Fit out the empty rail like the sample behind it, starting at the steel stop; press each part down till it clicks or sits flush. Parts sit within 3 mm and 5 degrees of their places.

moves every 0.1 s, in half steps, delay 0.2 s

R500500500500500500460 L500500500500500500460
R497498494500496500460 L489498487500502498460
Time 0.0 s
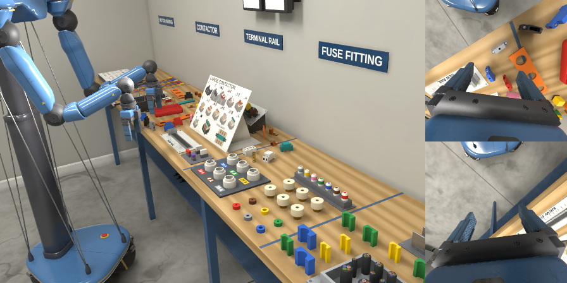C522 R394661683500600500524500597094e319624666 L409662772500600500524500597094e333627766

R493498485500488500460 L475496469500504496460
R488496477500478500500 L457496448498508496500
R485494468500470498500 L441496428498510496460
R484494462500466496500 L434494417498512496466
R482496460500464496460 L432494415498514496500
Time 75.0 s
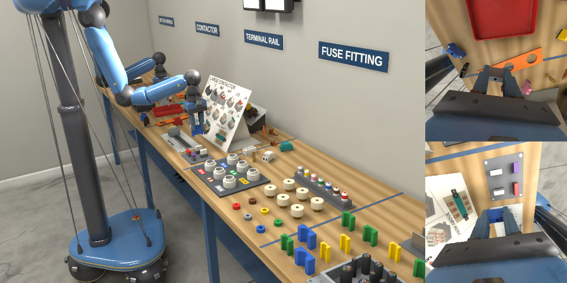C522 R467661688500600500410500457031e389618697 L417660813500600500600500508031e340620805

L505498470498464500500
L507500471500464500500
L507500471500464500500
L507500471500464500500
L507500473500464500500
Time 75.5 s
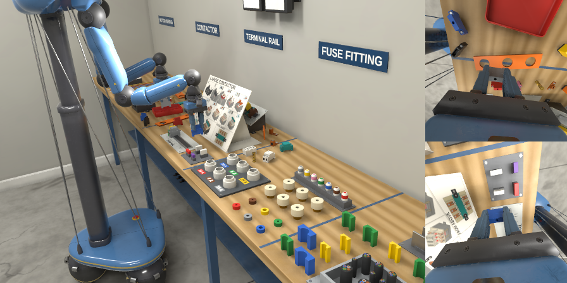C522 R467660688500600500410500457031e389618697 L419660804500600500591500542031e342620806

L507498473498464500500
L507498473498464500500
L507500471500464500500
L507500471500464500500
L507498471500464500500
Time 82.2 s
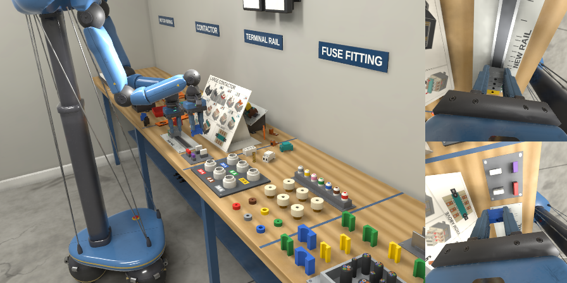C522 R467661688500600500410500457031e389618697 L436679735499600502409500458031e375614784

hold
L502500498500500500510
hold
hold
hold
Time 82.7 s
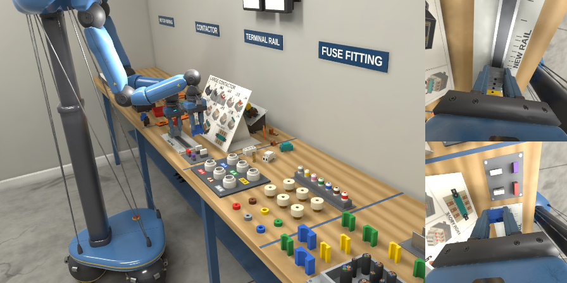C522 R467660688500600500410500457031e389618697 L436679735499600502409500458031e375614784

hold
hold
L498496500
L498478500
L500460504
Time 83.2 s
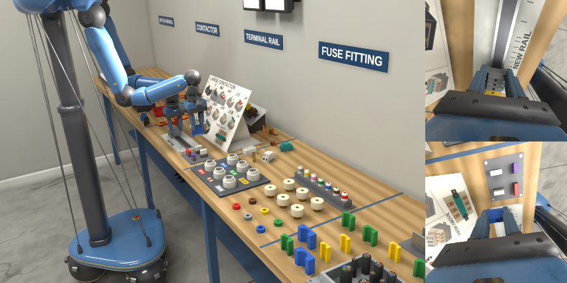C522 R467660688500600500410500457031e389618697 L437679734499600502409500459041e375614784

L503450528500498500500
L506450561500496500521
L510466585
L511484597500496500500
L512492602500494500500
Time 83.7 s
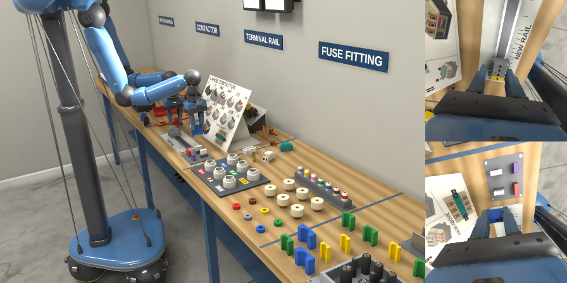C522 R467661688500600500410500457031e389618697 L438668746500600501410500457042e372616790

L516494600500492500500
L521496598500490500500
L523496597502490500500
L525496597502490500500
L527498597500488500500
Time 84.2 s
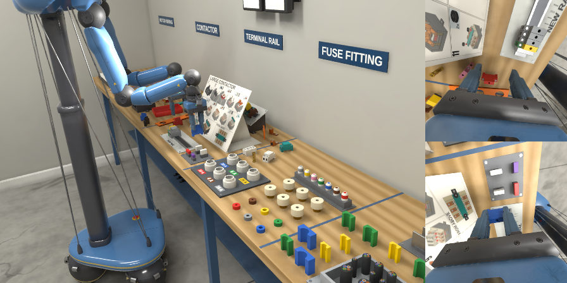C522 R467660688500600500410500457031e389618697 L442666771500600500413500451062e368618799

L529500595500484500500
L533500596502482500500
L535500594502482498500
L537502592500480498500
L539504592500478500500
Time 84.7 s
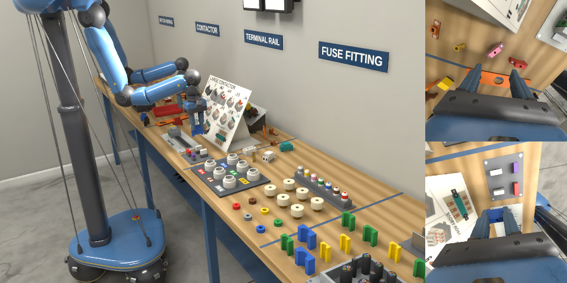C522 R467660688500600500410500457031e389618697 L450666798499600500421499439062e372618805

L541504592502476500500
L541504590502474498500
L543506591500472498500
L543506591500472500500
L544506589500472500500
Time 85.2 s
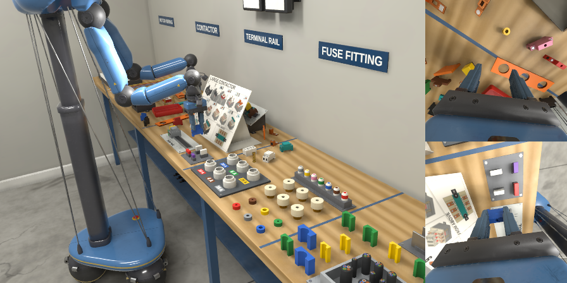C522 R467660688500600500410500457031e389618697 L461667824500600500437500422062e384613813

L546508587502470498500
L542508583502472498500
L534506566500478500500
L524504547500484500500
L512500523502490498500
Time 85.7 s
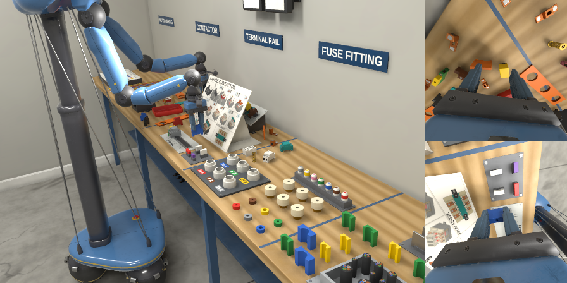C522 R467660688500600500410500457031e389618697 L474670849499600499462499408062e399603824

hold
L500498498
hold
L500500500
hold
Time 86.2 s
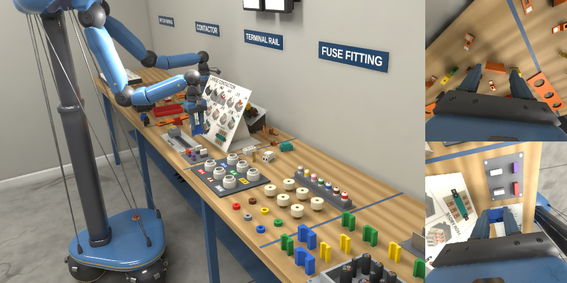C522 R467660688500600500410500457031e389618697 L475670852500600500466500406062e401602825

hold
hold
hold
L500514500
L500528500498502500500
L500532500
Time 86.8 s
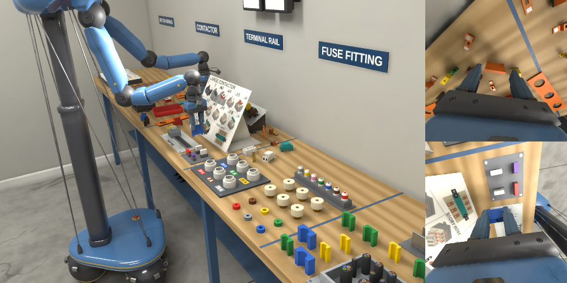C522 R467660688500600500410500457031e389618697 L476671852500600500466500406062e401602825

L500532502
L498532502
L498526500
L500514500
hold
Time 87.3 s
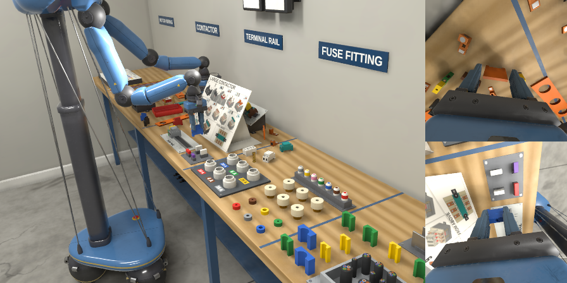C522 R467660688500600500410500457031e389618697 L475680853500600499465499406062e403600826

hold
L498500498500500500460
L498500500500500500460
L500500500500500500460
hold
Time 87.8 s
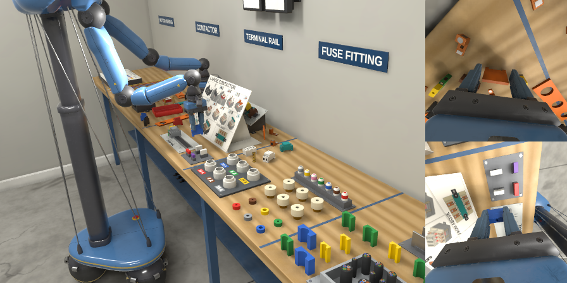C522 R467660688500600500410500457031e389618697 L475681852500600499465499406062e403600826

hold
hold
L498500500500500500460
L498500500500500500490
L498496500500500500490
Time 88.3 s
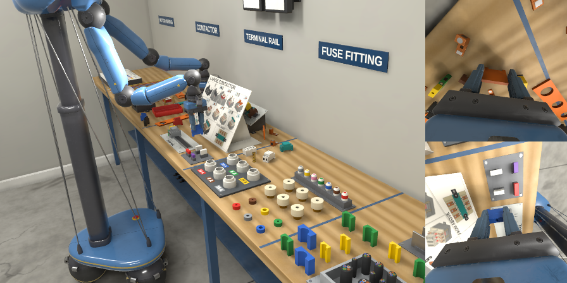C522 R467660688500600500410500457031e389618697 L476681852500600499465500406053e403600826

L500476500500500500490
L500452500
L498424496500502500500
L491410487500506502500
L478422458500514502500
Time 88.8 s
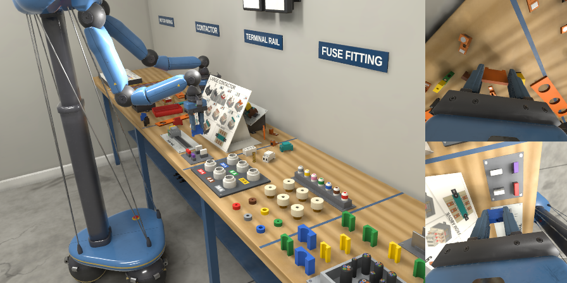C522 R467661688500600500410500457031e389618697 L475671852501600500465500406053e400602825

L465448428500524500500
L459472410500530500500
L455488401500532502500
L458496399500532502500
L460498400498530500500
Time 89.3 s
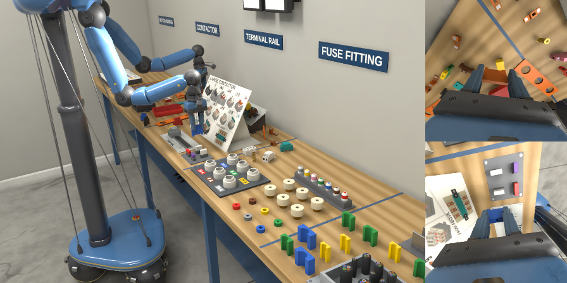C522 R467660688500600500410500457031e389618697 L468658836501600500447500415053e389611815

L462500398498528500500
L464500398500526502500
L468500398500524502500
L470502397498522500500
L470504395498520500500
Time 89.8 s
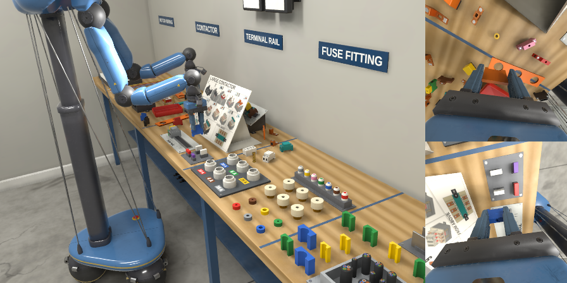C522 R467660688500600500410500457031e389618697 L457657808500600500426500432053e378616806

L470504395500518500500
L474502397500516500500
L476504397498514502500
L476504395498514502500
L476504395498512500500
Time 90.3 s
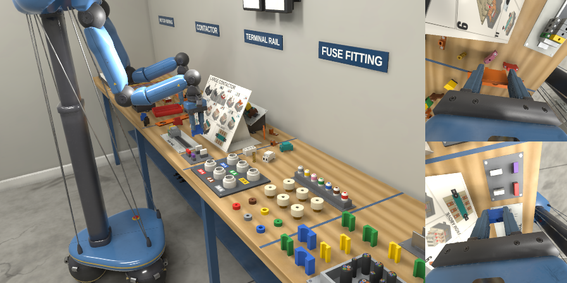C522 R467660688500600500410500457031e389618697 L449658779500600500415500447053e374617798

L478504395498510500500
L478502395500508500500
L476500395500506500500
L476502397498506500500
L479518408
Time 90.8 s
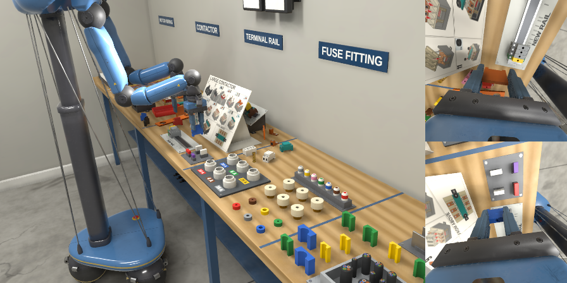C522 R467660688500600500410500457031e389618697 L442659746500600501410500456053e376615789

L484536422498502500500
L490546455
L497546488
L500530502
hold
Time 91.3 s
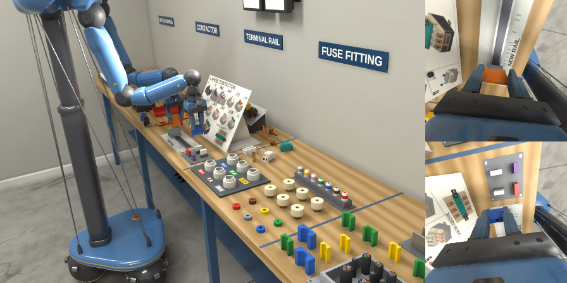C522 R467661688500600500410500457031e389618697 L438668730500600500409500458053e378612782

hold
hold
hold
hold
hold
